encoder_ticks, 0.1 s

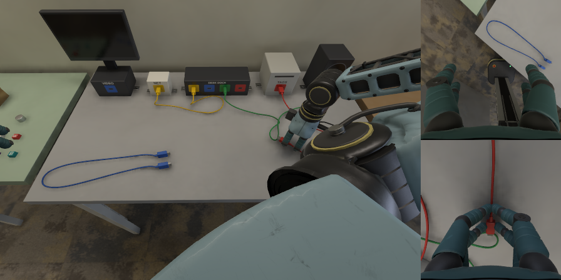R joints 39 131 -80 135 92 -47 -98, 199 -467 22, 0 0 -100, -25 97 0, 0, tips 19 -4 132, 19 7 132, -19 13 130, -19 -15 130. L joints 120 39 -102 90 -67 97 -40, 489 173 262, 0 0 -100, 0 -100 0, 112, tips 19 66 131, 19 -66 131, -19 -66 131, -19 66 131. Torso joints 688. Base. Head -40 55. Camera 108 -48 527, 44 -37 -82, -64 -77 0
2492,3537,1141,3585,3096,1517,936,0,19,-4,132,19,7,132,-19,13,130,-19,-15,130,3411,2489,884,3067,1285,3152,1590,112,19,66,131,19,-66,131,-19,-66,131,-19,66,131,688,0,0,2048,1593,2675

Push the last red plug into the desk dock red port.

2515,3585,1173,3602,3156,1478,896,0,19,34,98,19,-43,76,-19,-35,84,-19,33,85,3411,2490,884,3068,1285,3152,1590,112,19,66,131,19,-66,131,-19,-66,131,-19,66,131,688,0,0,2048,1594,2675
